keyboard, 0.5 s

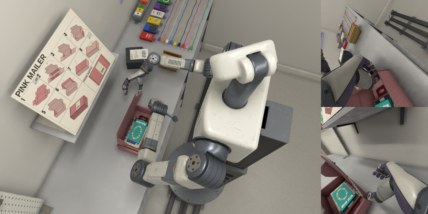R -141 1223 648, -8 63 -77, -100 -6 6, 56, tips 15 12 124, 21 83 125, 4 83 125, -13 83 121, -27 85 109. L -22 1305 569, -39 92 -7, -33 -21 -92, 6, tips 16 -38 123, 21 -59 125, 4 -59 124, -13 -57 122, -28 -58 109. Base. Camera 2122, 1 91 42, 100 -1 0

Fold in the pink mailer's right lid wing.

R> d8 s50 k2 e4 l4 x35 thumb 1 26 -3 index 0 -15 -1 middle 0 -10 -1 ring 0 -8 0 little 0 -7 0 L> x6 thumb -1 3 2 index 0 -1 0 ring 0 1 -1
